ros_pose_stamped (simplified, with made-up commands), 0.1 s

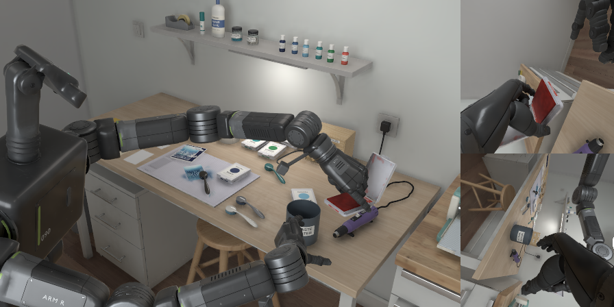R 692 120 164, 59 64 -48, -71 70 6, 92, tips 15 -6 125, 21 100 126, 4 101 125, -13 101 122, -28 100 104. L 785 258 220, 39 37 -84, -70 72 0, 48, tips 14 -4 126, 15 -89 127, 6 -45 63, -10 -43 56, -22 -41 51. Camera 708 -731 864, -21 85 -48, 97 23 0
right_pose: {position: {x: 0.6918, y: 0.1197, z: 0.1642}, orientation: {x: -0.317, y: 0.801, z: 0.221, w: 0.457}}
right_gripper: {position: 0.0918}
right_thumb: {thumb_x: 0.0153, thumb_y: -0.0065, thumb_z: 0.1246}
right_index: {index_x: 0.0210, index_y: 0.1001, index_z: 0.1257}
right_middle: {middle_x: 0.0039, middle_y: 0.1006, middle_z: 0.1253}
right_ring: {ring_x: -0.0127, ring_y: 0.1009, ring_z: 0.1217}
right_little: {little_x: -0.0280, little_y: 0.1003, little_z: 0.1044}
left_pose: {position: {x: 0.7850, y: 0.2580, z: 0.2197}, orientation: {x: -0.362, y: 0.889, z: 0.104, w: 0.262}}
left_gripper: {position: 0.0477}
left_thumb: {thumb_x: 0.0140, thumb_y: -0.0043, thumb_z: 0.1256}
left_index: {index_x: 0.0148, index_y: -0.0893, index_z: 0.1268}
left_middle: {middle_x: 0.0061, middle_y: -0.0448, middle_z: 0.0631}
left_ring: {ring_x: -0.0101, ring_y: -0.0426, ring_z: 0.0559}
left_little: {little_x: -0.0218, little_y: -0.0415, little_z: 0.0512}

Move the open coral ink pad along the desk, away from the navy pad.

right_pose: {position: {x: 0.6919, y: 0.1194, z: 0.1535}, orientation: {x: -0.317, y: 0.802, z: 0.221, w: 0.456}}
right_gripper: {position: 0.0921}
right_thumb: {thumb_x: 0.0152, thumb_y: -0.0066, thumb_z: 0.1246}
right_index: {index_x: 0.0210, index_y: 0.1000, index_z: 0.1257}
right_middle: {middle_x: 0.0038, middle_y: 0.1012, middle_z: 0.1254}
right_ring: {ring_x: -0.0127, ring_y: 0.1008, ring_z: 0.1217}
right_little: {little_x: -0.0280, little_y: 0.1006, little_z: 0.1049}
left_pose: {position: {x: 0.7857, y: 0.2576, z: 0.2090}, orientation: {x: -0.365, y: 0.887, z: 0.109, w: 0.261}}
left_gripper: {position: 0.0328}
left_thumb: {thumb_x: 0.0146, thumb_y: -0.0254, thumb_z: 0.1249}
left_index: {index_x: 0.0161, index_y: -0.0698, index_z: 0.1270}
left_middle: {middle_x: 0.0061, middle_y: -0.0449, middle_z: 0.0631}
left_ring: {ring_x: -0.0102, ring_y: -0.0429, ring_z: 0.0555}
left_little: {little_x: -0.0213, little_y: -0.0412, little_z: 0.0514}
